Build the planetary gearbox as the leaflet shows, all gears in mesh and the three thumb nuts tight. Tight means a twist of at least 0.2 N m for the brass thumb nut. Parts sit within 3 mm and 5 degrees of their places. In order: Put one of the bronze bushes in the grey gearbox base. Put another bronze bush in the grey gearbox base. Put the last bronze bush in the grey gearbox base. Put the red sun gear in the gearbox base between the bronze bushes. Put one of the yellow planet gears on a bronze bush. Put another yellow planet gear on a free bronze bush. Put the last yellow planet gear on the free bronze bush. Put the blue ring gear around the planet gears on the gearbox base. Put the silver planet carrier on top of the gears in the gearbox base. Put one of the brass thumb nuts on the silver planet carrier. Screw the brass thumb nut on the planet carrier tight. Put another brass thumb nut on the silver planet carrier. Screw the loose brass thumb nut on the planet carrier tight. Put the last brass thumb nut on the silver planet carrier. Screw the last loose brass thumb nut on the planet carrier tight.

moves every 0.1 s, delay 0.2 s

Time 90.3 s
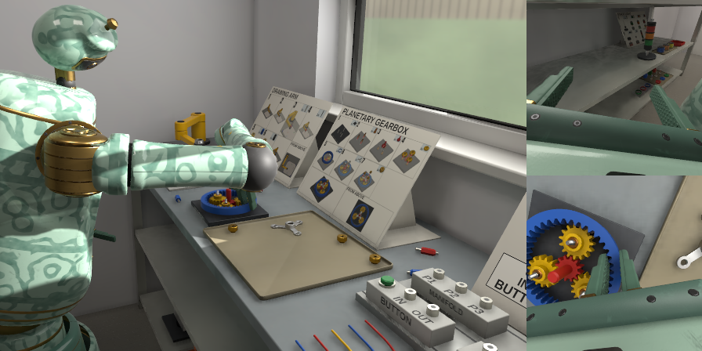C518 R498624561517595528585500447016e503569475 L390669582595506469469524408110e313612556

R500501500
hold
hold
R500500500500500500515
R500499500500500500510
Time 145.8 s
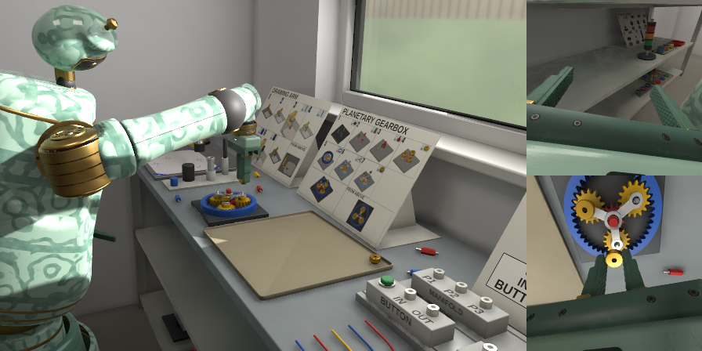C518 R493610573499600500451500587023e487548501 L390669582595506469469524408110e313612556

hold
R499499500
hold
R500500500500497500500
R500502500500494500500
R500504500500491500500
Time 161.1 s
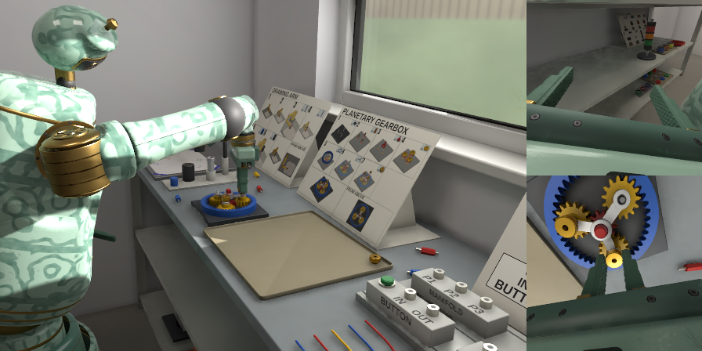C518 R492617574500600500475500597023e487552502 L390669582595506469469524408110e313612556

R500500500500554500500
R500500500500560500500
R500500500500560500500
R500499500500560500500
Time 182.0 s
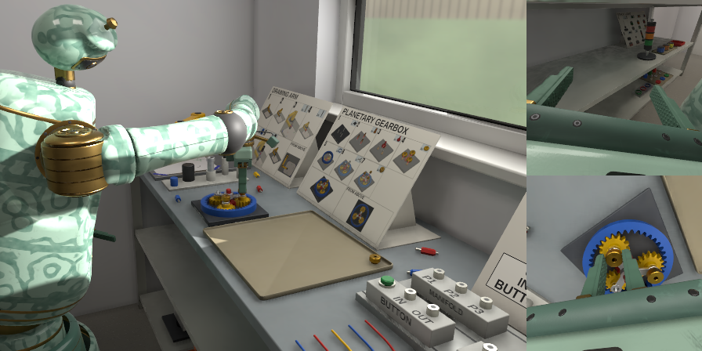C518 R492617574499600499499499400024e488559502 L390669582595506469469524408110e313612556

R500500500500518500500
hold
hold
hold
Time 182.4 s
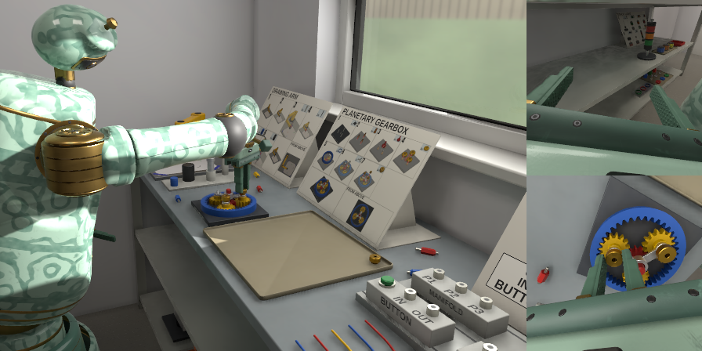C518 R492617574499600499452499412023e488560502 L390669582595506469469524408110e313612556

R499498500500500500515
R499498500500500500510
hold
R500499499
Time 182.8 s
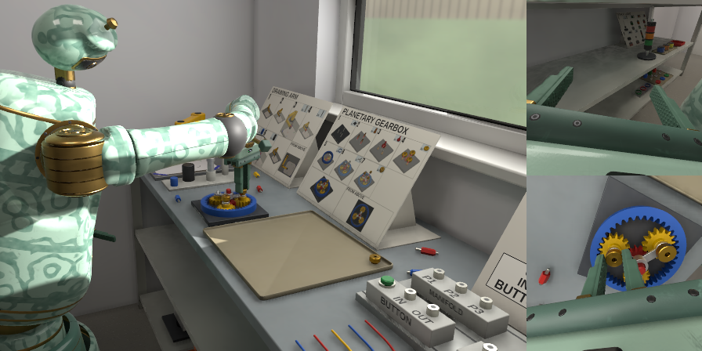C518 R492617574499600499451499413035e488560502 L390669582595506469469524408110e313612556

hold
hold
hold
R500499500
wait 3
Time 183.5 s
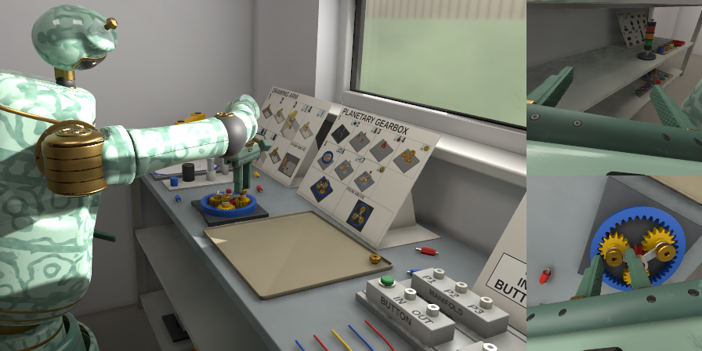C518 R492617574499600499451499413033e488560502 L390669582595506469469524408110e313612556

R500490499
R502480497501499500507
R510474488501494500500
R520476478500487500500
R530485468499479500500
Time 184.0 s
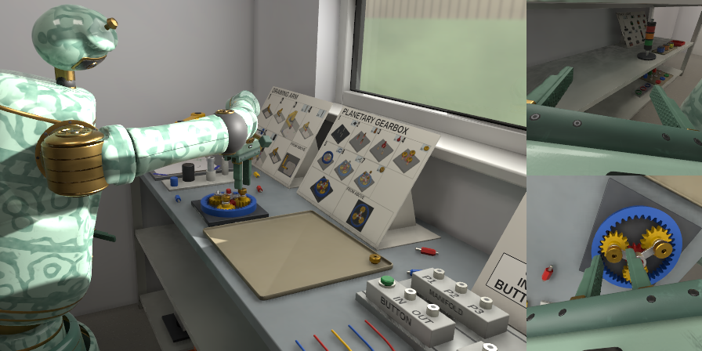C518 R493614574499600500451499413033e488558501 L390669582595506469469523408110e313612556

R535495462500474500500e523498465
R537500460500472500500e521499462
R538502459500473500500e518498464
R538501459499473500500
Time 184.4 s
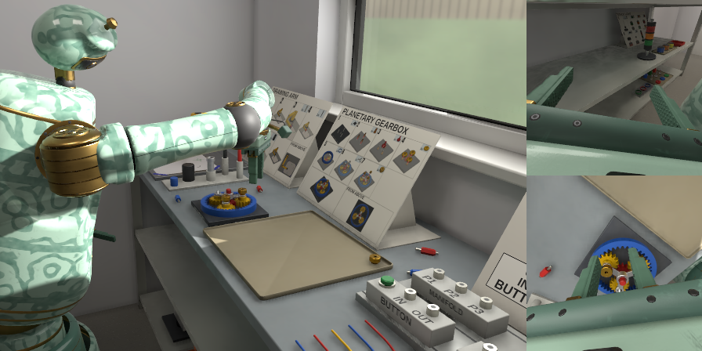C518 R502606564500600500472500404040e496553490 L390669582595506469469524408110e313612556

R537502459499474500500
R537502460500474500500
R538502459500474500500
R538501459500473500500
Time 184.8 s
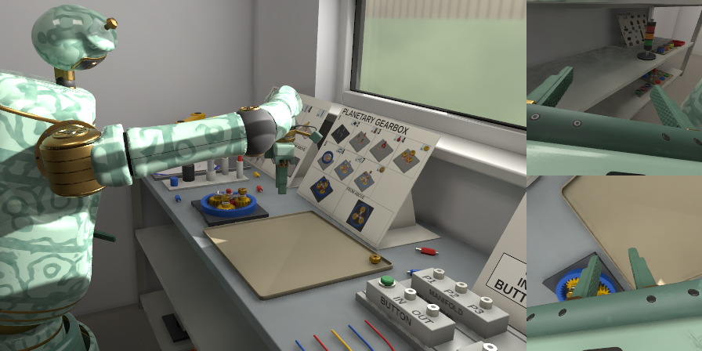C518 R520607545499600500516500401040e503552475 L390669582595506469469524408110e313612556

R538501459500473500500
R537502460500473500500
R538502459500473499500
R537501459499474499500
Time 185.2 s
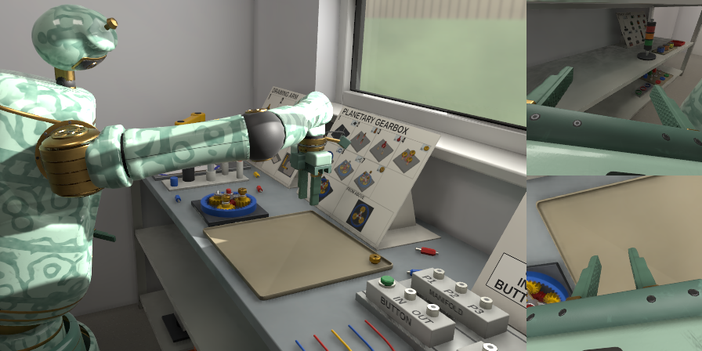C518 R537608529499600500552501414040e506551463 L390669582595506469469524408110e313612556

R538501459499474500500
R538501460500473500500
R537502460500473500500
R533504464500475499500
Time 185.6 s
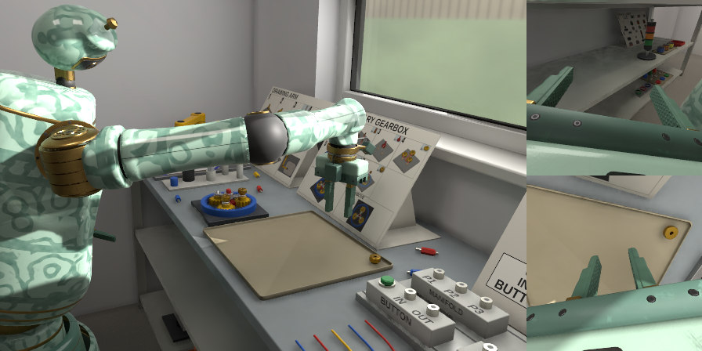C518 R551609514499600500577500436040e507551457 L390669582595506469469524408110e313612556

R527506471500478499500
R518511481500486499500
R508515491
R502511498
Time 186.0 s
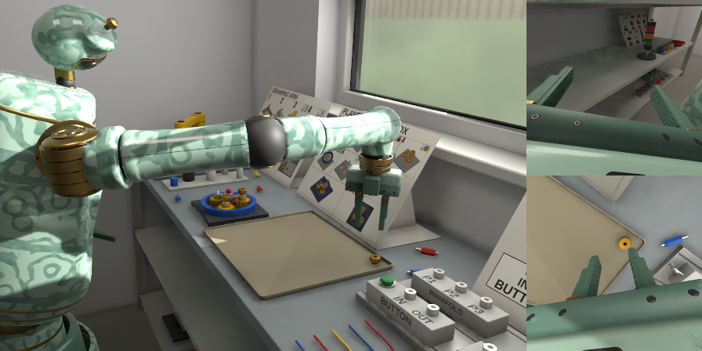C518 R567611497499600500596501472040e507553458 L390669582595506469469524408110e313612556

hold
R500500500
hold
R500501500
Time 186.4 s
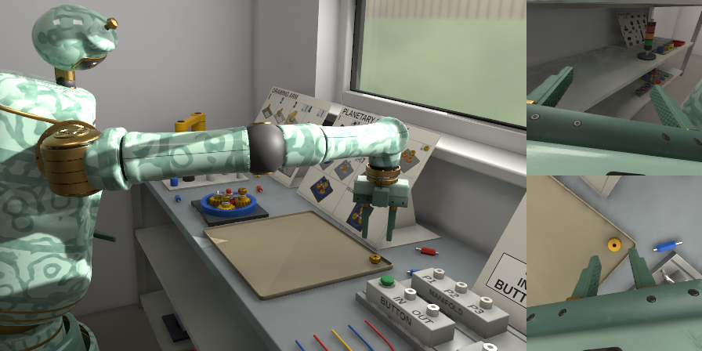C518 R569615495500600500597500476040e507556458 L390669582595506469469524408110e313612556

R500507500499500500500
R500515500
R500522500
R499524499500501501500
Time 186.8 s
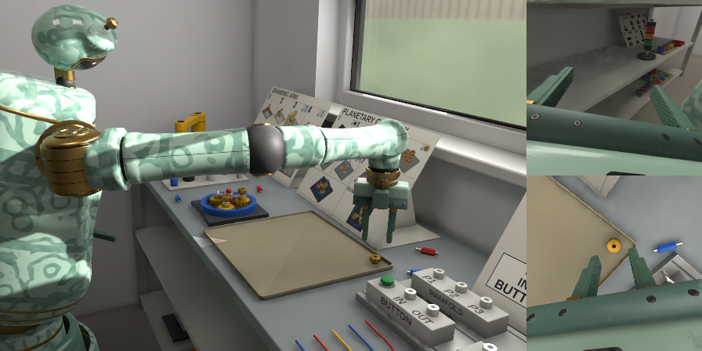C518 R570616495500600500597500476040e507557459 L390669582595506469469524408110e313612556

R499520499
R499515500
R500507500
hold
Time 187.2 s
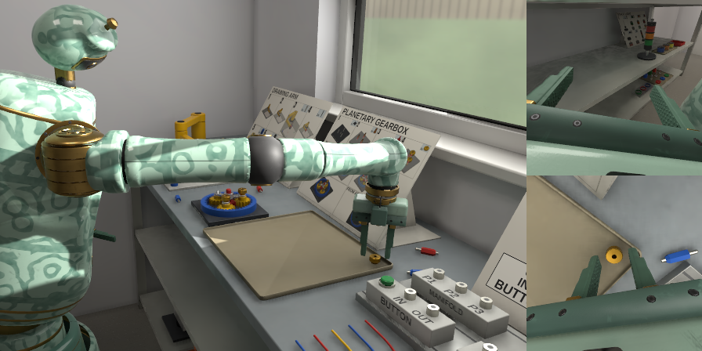C518 R569626495498600499597501475040e507562461 L390669582595506469469524408110e313612556

R500499500
hold
R500500500500500500460
hold
hold
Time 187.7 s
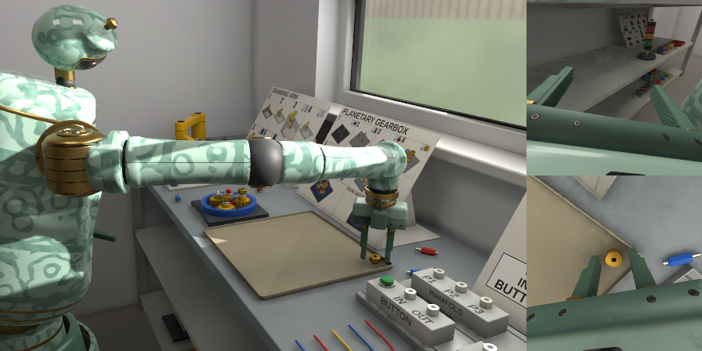C518 R569628495499600499597501475040e507563461 L390669582595506469469524408110e313612556

hold
R499498499
R499491500
R500482500
R500469500
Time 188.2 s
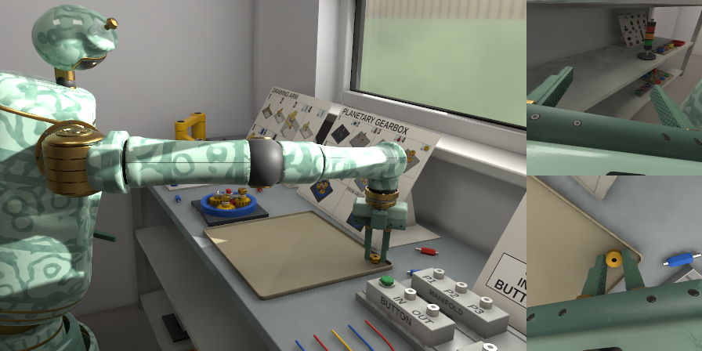C518 R569628495499600499597501475023e507563461 L390669582595506469469524408110e313612556

R498461501
R492460507
R485468512
R484481514
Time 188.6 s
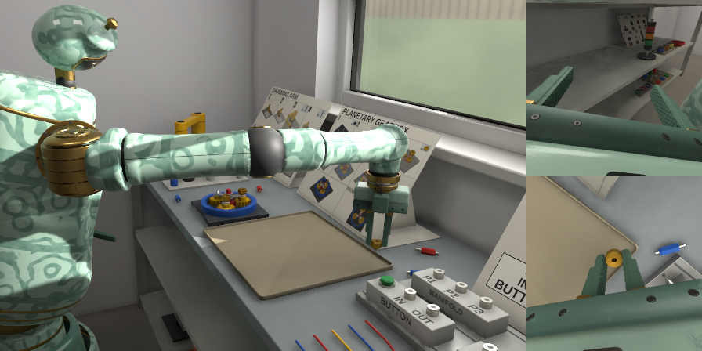C518 R569617495499600499597501475023e507557460 L390669582595506469469524408110e313612556

R486492512500500500500
R492498507
hold
R499499500
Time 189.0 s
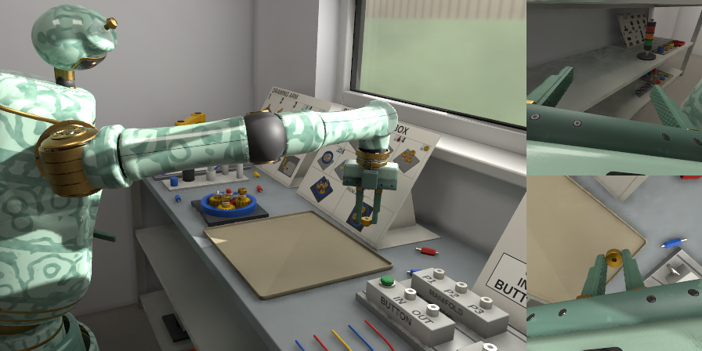C518 R564608500499600499597501475023e507550457 L390669582595506469469524408110e313612556

hold
R498499501500499500500
R493499506500494500500
R485499513500488500500
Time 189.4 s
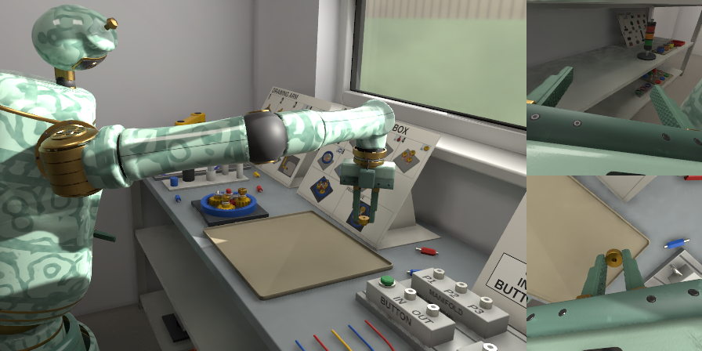C518 R563608501499600499597501476023e507550456 L390669582595506469469524408110e313612556

R474499523500479500500
R466499530500473501500
R461499534501469501500
R459500536501467501500
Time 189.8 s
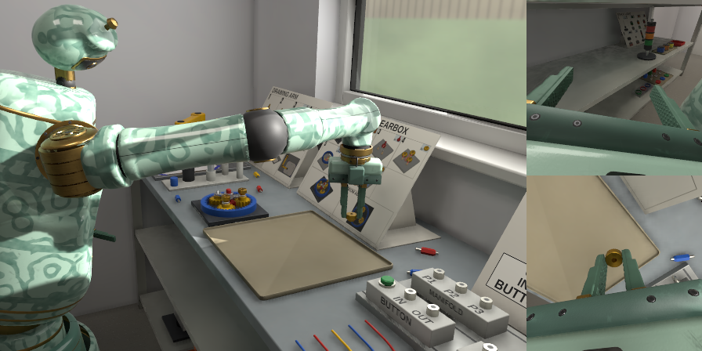C518 R557608506499600499600500492023e507549455 L390669582595506469469524408110e313612556

R458499536500467501500
R458499537500466501500
R458499537501466501500
R459500536501467501500
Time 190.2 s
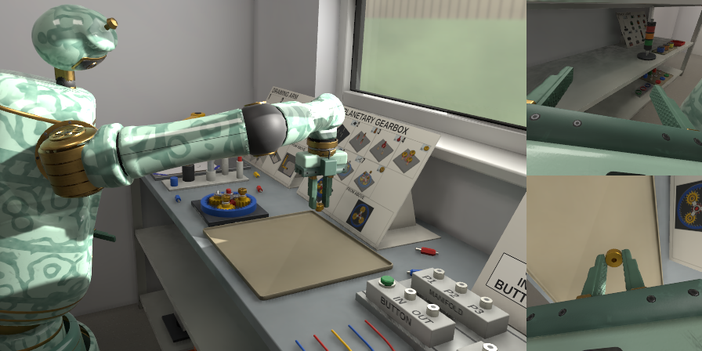C518 R538607522499600498590501543023e506547457 L390669582595506469469524408110e313612556

R459499536501467500500
R459499536501467500500
R459499536500467500500
R458500536500467501500
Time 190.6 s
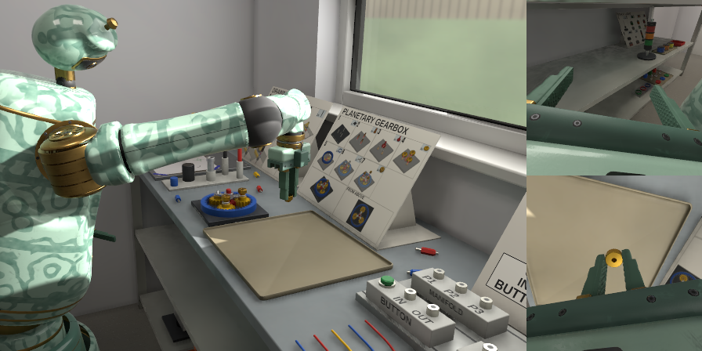C518 R521607537499600499559501581023e504545466 L390669582595506469469524408110e313612556

R459499536500467501500
R459499536501467501500
R459499536501467500500
R458500536501467500500
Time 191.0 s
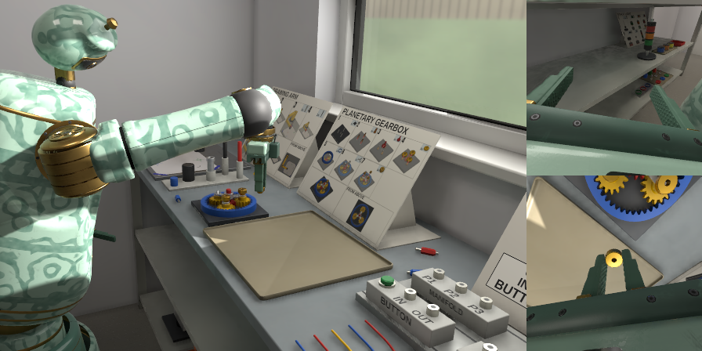C518 R503607552499600499515502599023e500544479 L390669582595506469469524408110e313612556

R459499536501467500500
R460499536501467500500
R465501531501470500500
R471505525500475500500
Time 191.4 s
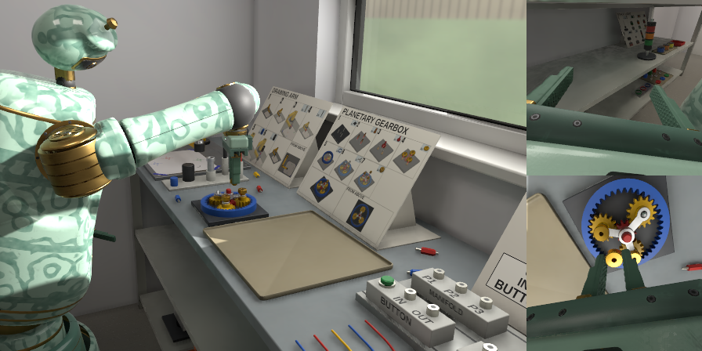C518 R486607567499600499467500594023e492544493 L390669582595506469469524408110e313612556

R482511515500485500500
R491515507e497514506
R497511502e501510501
Re501504500
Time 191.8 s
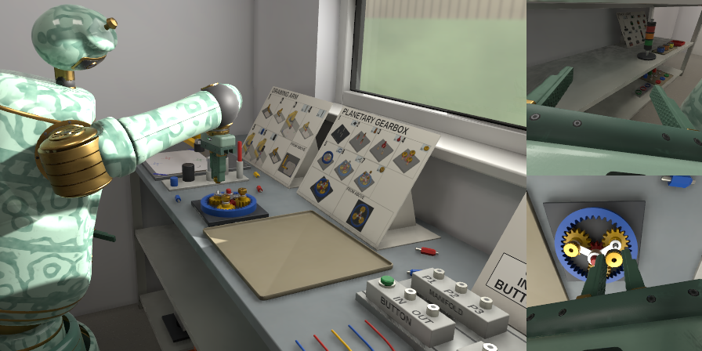C518 R475611576499600499441501580023e483545504 L390669582595506469469523408110e313612556

hold
hold
R501500499500497500500
R500501499500493500500
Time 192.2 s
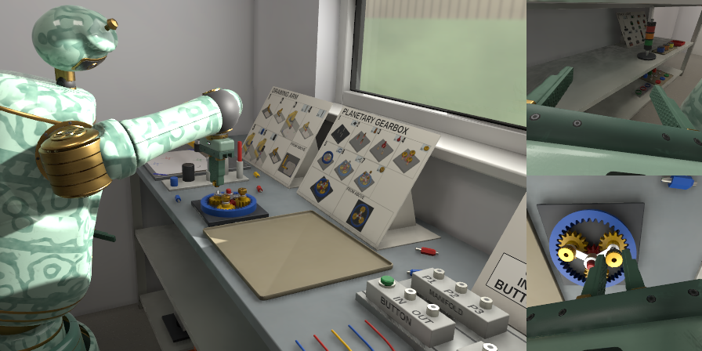C518 R475613576499600499441500581023e484548505 L390669582595506469469524408110e313612556

R500502500500488500500
R500503500500484500500
R501503499500485500500
R500503499500488500500
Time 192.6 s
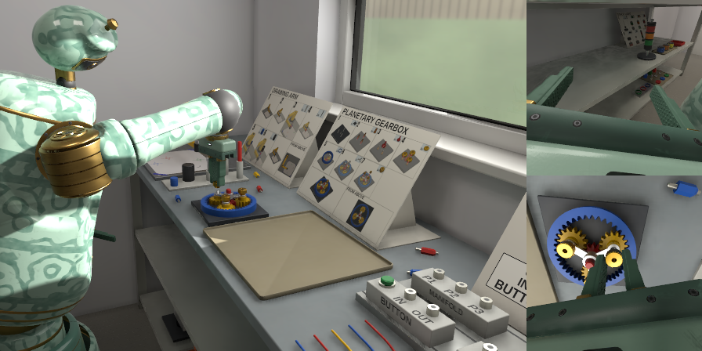C518 R475613576499600499431500572023e484548505 L390669582595506469469524408110e313612556

R500503499500492500500
R500504500
R500505500
R500505500
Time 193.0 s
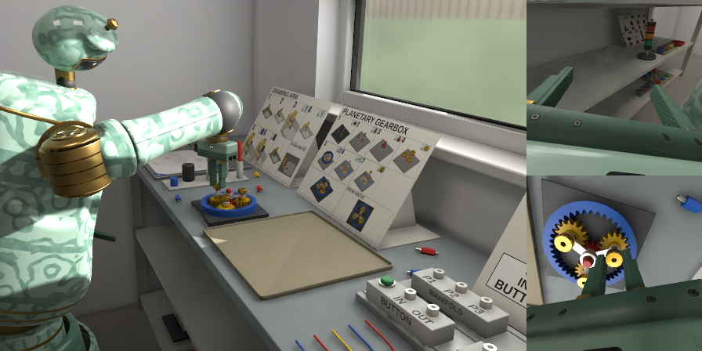C518 R475615576499600499421500561023e484549505 L390669582595506469469524408110e313612556

R500503500501500499500
hold
hold
R500502499500524500500
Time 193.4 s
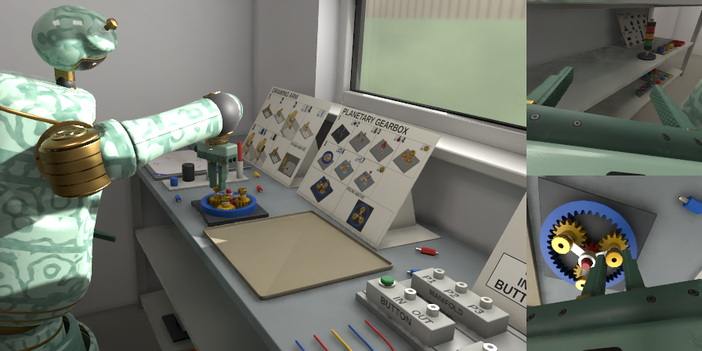C518 R475616576500600500421500561023e484550505 L390669582595506469469524408110e313612556

R500502499500549500500
R500502499500560500500
R500502500500561500500
R500502500500561500500
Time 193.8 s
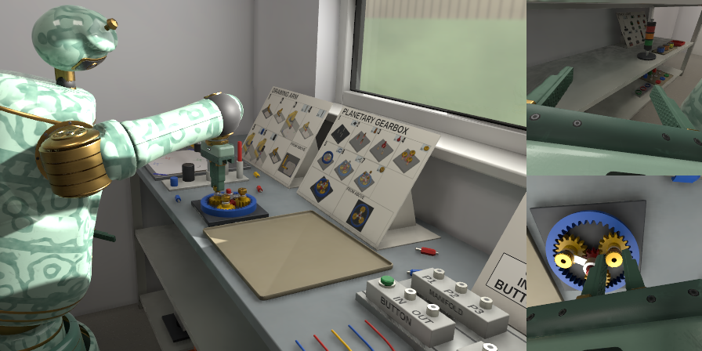C518 R475616576500600500454500589023e484550505 L390669582595506469469524408110e313612556

R500502500500561500500
R500502500500561500500e502509499
R500502500500561500500
R500502500500561500500
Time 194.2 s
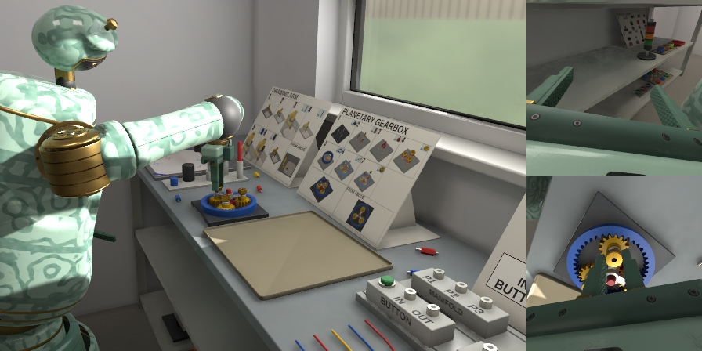C518 R475616576500600499538501592023e484552505 L390669582595506469469524408110e313612556

R500502500500562500500
R500502500500562499500
R500502500500561499500
R501502500500561499500
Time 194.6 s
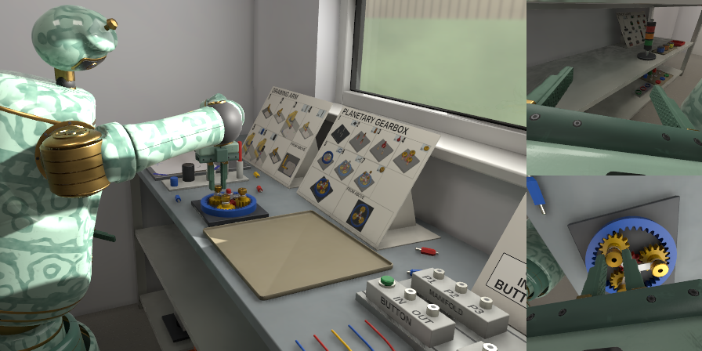C518 R475617576499600499595501530023e485554504 L390669582595506469469524408110e313612556

R501502500501561500500e502512500
R501501500501562499500
R501501500500562499500
R501501500500562500500
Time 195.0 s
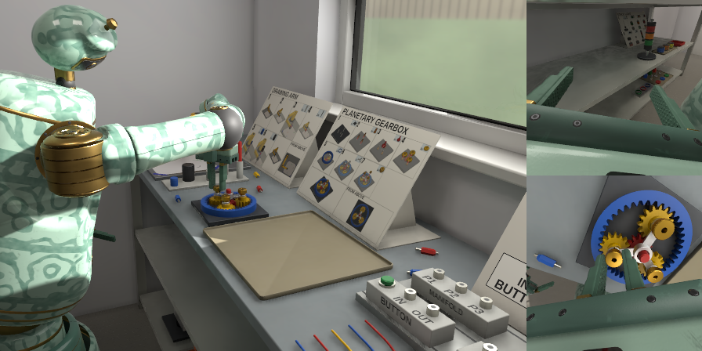C518 R475617576499600500584500446023e486557504 L390669582595506469469524408110e313612556

R501501500500562500500
R501501500500561499500
R501501500500561499500e499513500
R501501500500562500500
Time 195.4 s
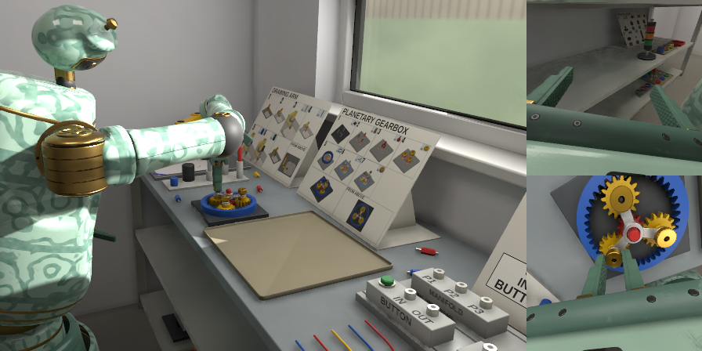C518 R475617576499600499513500401023e486561504 L390669582595506469469524408110e313612556

R501501500500562500500
R501501500500561500500
R501501500500562499500
R501501500500562499500
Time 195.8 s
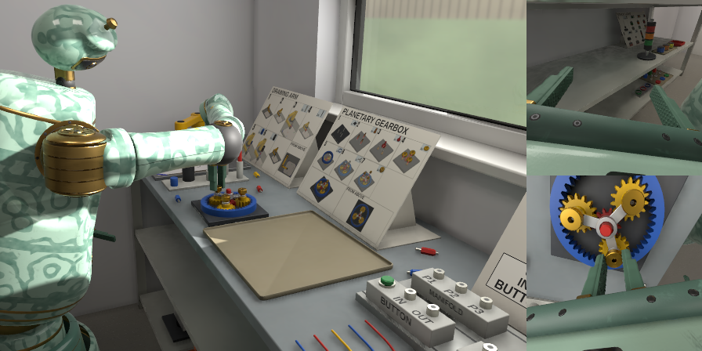C518 R475617576499600499441499420023e485565504 L390669582595506469469524408110e313612556

R501501500500558499500e499505500
R501501500501537500500
R501501500501515500500
hold
